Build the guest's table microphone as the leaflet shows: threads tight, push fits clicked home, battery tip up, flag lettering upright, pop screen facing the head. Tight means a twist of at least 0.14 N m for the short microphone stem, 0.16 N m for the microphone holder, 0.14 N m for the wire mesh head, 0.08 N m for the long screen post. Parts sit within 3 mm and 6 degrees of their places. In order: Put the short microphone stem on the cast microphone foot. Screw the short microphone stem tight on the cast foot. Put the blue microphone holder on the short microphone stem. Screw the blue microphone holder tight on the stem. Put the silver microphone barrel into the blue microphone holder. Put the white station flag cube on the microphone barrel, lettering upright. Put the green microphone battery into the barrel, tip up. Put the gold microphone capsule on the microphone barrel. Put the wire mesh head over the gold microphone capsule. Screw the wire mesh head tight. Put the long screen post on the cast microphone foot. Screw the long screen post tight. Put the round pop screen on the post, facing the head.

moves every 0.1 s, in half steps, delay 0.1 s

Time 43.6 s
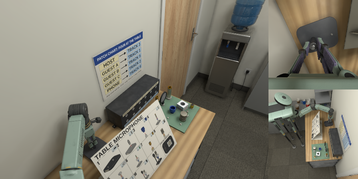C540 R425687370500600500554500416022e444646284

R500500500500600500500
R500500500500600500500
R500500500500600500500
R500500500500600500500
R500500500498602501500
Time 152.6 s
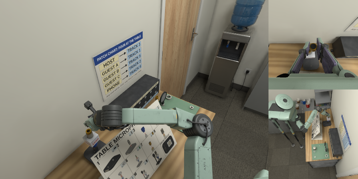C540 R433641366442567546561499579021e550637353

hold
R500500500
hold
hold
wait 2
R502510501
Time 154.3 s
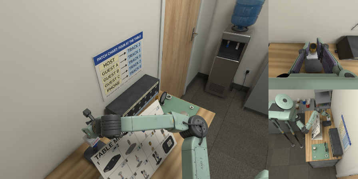C540 R431648364439565546560500580021e549643356

R499510502
R499504502
R499498502
R500496500
R500496500
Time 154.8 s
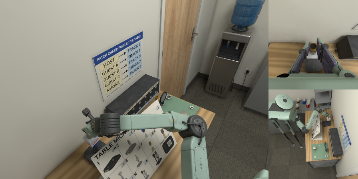C540 R431647364440567545560500580021e549642356

hold
hold
R500498500
R500500500500500500517
hold
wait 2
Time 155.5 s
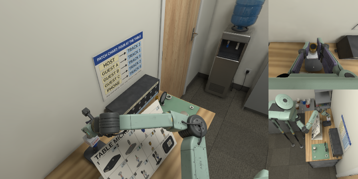C540 R431647364441567545560500580025e548642356

hold
hold
R501498498
R510478492
R519458488
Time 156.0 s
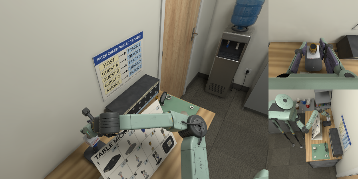C540 R431647364441567545560500580039e548642356

R527462498501496498500
R536476514500492493500
R558478532499488490500
R579470540499482487500
R589468542500480486500
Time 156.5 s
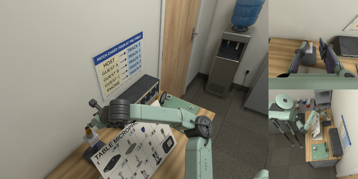C540 R441638366441569542556497583038e554640354

R593470545501480484500
R595476544499480483500e536514492
R595480544499480483500
R597484545499478483500
R598488543499478483500
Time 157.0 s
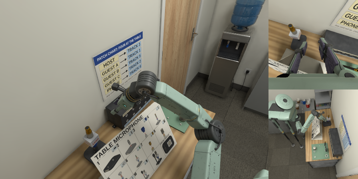C540 R469630380445579529535491593039e566644351

R599494542500480481500e539482475
R603496544500480481500e541474469
R600502540500478481500e538474467
R600508540500478481523e533478471
R597512541499480483500e528476471
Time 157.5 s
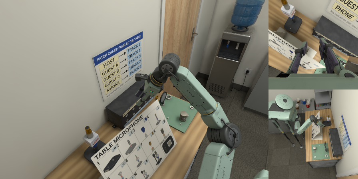C540 R497630391454587518513487598039e577641345

R599518539499478483500e521484478
R600528540500478481500e520488480
R595534537500478481500e517488480
R595540537500478481500e514494485
R591546536500478481500e514496485
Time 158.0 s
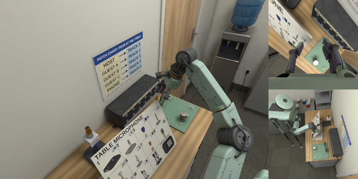C540 R521635401464593509492487599061e583637339

R587556534500478481500e514500490
R582562531500476481500e513510494
R576570529500476481500e514504490
R572578529500478481500
R565582525500478481500
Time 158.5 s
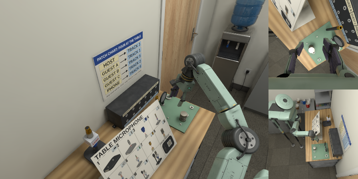C540 R545651410479598503469491594061e587637336

R557588522500476481500
R546594520500476481500e517516492
R539592517502478482500e516512494
R529568511501484487500e512516496
R518548509501488491500
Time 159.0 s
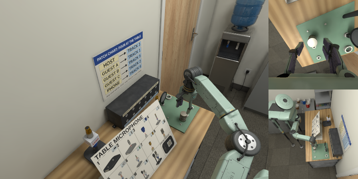C540 R560678417497600500446498584062e591643336

R507524504
R502506501501498498500
hold
hold
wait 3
R498512499
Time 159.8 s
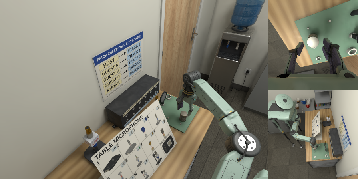C540 R562682417500600500443500582062e592646336

R498528499
R500546500
R500558500
R500556500
R500544500
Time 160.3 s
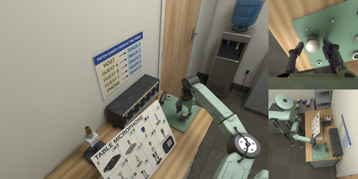C540 R561690417500600500443500582061e594650335

R500530500
R500518500
hold
hold
R500500500500500500473
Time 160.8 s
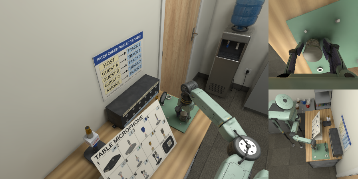C540 R561699417500600500443500582062e596654335

hold
hold
hold
hold
hold
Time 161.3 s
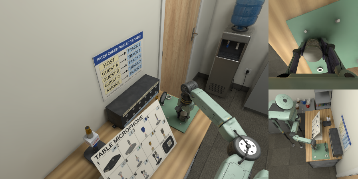C540 R561699417500600500443500582042e596654335

hold
hold
R500498500500500500490
R500486500
R500472500
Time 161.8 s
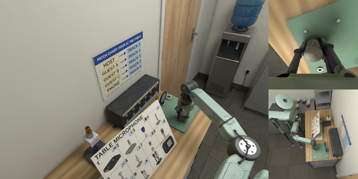C540 R561699417500600500443500582041e596654335

R492468505500494500500
R484466511500486500500
R472452518500476500500
R463434524501468498500
R456426524501464498500
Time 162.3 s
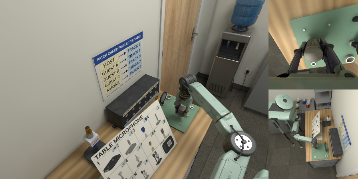C540 R557688420499600500432500574041e591649338

R450424523500462500500
R443424518500462500500
R436426511501462498500
R431432504501464498500
R426434498500464500500
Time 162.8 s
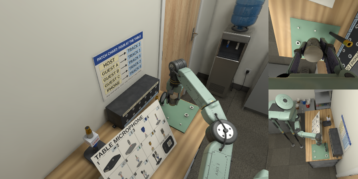C540 R542667425500600500411500545041e574640346

R419440489500462500500
R413446480501462498500
R412456470500464500500
R409462464500464500500e463474498
R406470457500464500500e467474496
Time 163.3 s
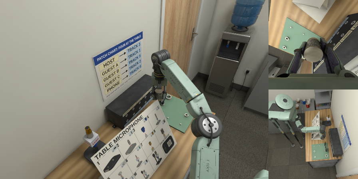C540 R518652419500600500401500510041e558632349

R407476453500466500500e469478497
R406480447499466502500e471482498
R410482448499468502500e469486500
R409484445499468502500e467488500
R407486441500468500500e462488500
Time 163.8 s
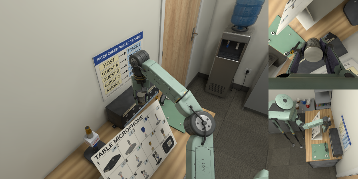C540 R493646406500600501402500478041e550626348

R408486439500470500500e460488500
R412486441499472502500e455490500
R412488441497472501500e449490498
R410490440500472500500e444492498
R411492443500474500500e443494497
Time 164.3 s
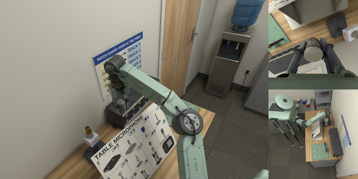C540 R468642389501600500412501452041e538623347

R407494441499474502500e439496495
R412496444499474502500e439496492
R421498450500478500500
R429498455500482500500
R435500461501484503500
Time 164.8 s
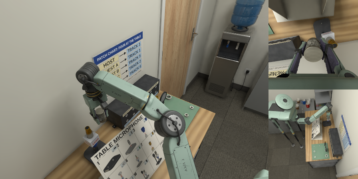C540 R445641374501600500426501433041e521622345

R442500465501486503500
R450500471500488500500
R460500477500490500500
R472500485500492500500
R486500491
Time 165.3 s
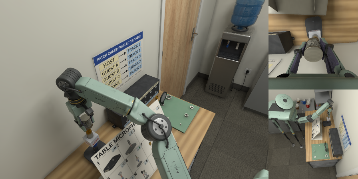C540 R431641366500600500434500425041e508622342

hold
hold
hold
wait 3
R500506500
R501512498
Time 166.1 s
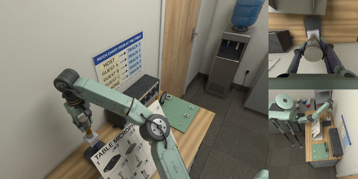C540 R430641365500600500435500424041e506622342

R501514498e512498503
R503516499
R502516501
R500516500
R500516500
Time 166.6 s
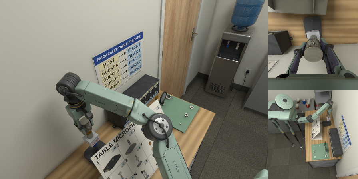C540 R430646365500600500435500424041e509623343

R500516500
R500518500
R500516500
R500512500
R500510500500508500500
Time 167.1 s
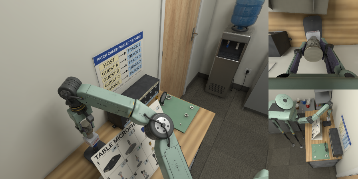C540 R430650365500600500435500424041e511625345

R500506500500544500500
R500506500500582500500
R499506502500600500500
R499506502500602500500e500500500
R499506502500604500500
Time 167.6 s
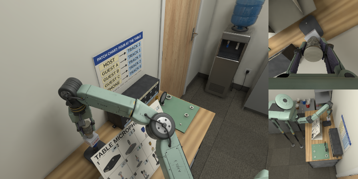C540 R430651365500600500403500475041e512623344

R499506502500606500500e501504503
R499506502500606500500
R499506502500606500500e503498499
R499506502500606500500e500508504
R499506502500606500500
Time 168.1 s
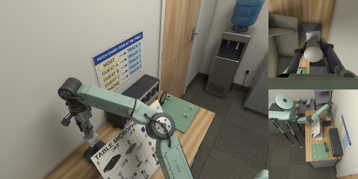C540 R430651364500600500426500567041e511623344

R499506502500604500500
R499506502500602500500e502504504
R499506502500604500500
R499506502500604500500e502500501
R501506503500606500500e500508504
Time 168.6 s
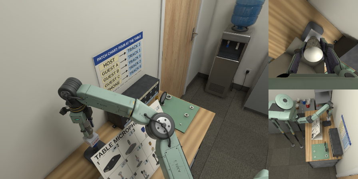C540 R430651365500600500513500599041e511623344

R501506503500606500500
R499506502500604500500e502502501
R499506502500604500500e500506504
R501506503500606500500
R501506503500606500500e501504503
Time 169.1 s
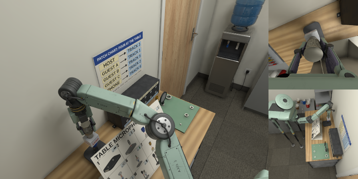C540 R430651365500600500585500553041e511623344

R501506503500604500500
R499506502500606500500e500498500
R500506500500606500500e501506506
R500506500500606500500
R501506503500604500500e501502503
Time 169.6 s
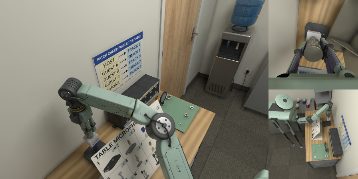C540 R430651365500600500586500449041e512623344

R501506503500604500500e500506504
R499504502500604500500
R500504500500598500500
R500504500500562500500
R500504500500522500500
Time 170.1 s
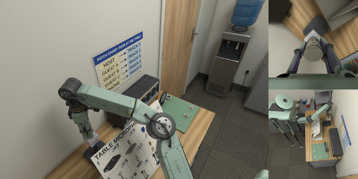C540 R430651365500600500513500401041e512622343

hold
hold
R499502502
R499500502500500500511
hold
hold
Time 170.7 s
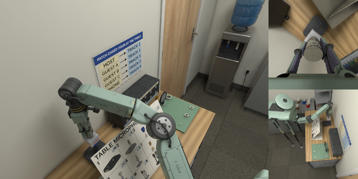C540 R430651365500600500508500400041e512621343

hold
R502500501500492500500
R500500500500454500500
R500500500500414500500
R500500500500396500500
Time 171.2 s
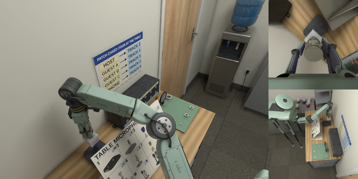C540 R430651365500600500523500403052e512622343

R500500500500394500500
R498500499498394499500
R497500501500392500500
R499502502500392500500e492522512
R500500500500394500500
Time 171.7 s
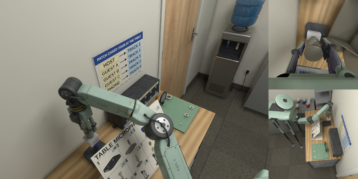C540 R430651365500600500595500468052e510626346

R500500500500392500500
R498500499501392498500
R499500497500392500500
R500502500500394500500e502502501
R502500501500394500500
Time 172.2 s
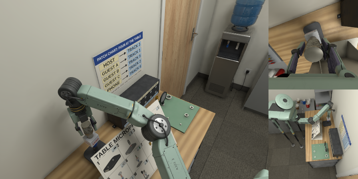C540 R430651365500600500576500565052e508631348

R501498498500392500500e501498498
R498500499500392500500
R500500500500392500500e501498498
R500500500500390500500
R500500500500392500500e503498499
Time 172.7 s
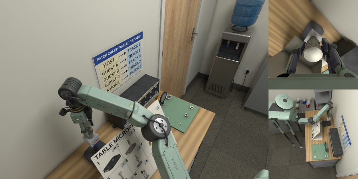C540 R430651365500600500495500600052e509631348

R500500500500394500500
R500500500500392500500e503498499
R500500500500392500500
R502500501500394500500e501498498
R500500500500392500500
